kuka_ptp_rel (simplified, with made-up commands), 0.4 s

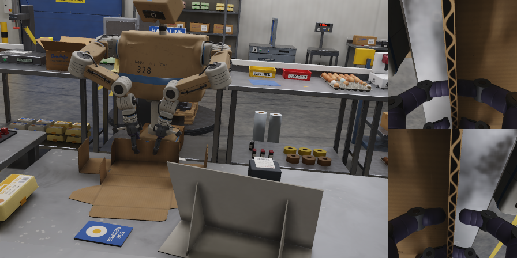R joints 84 5 -111 96 -55 -7 -10, 312 -24 42, -3 24 -97, -99 -13 0, 13, tips 0 -15 130, 0 15 130. L joints 84 10 -113 105 -54 -15 8, 302 46 40, 3 -24 -97, 99 13 0, 0, tips 0 9 129, 0 -6 129. Torso joints 547. Base. Camera 1950 437 693, -95 -13 -30, -15 99 6

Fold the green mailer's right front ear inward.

R: PTP_REL {A1 0.00, A2 0.00, A3 0.00, A4 0.06, A5 0.00, A6 -0.05, A7 0.04}
R: GRIP(14.6)
L: PTP_REL {A1 0.36, A2 0.00, A3 0.29, A4 0.52, A5 -0.40, A6 0.09, A7 0.56}
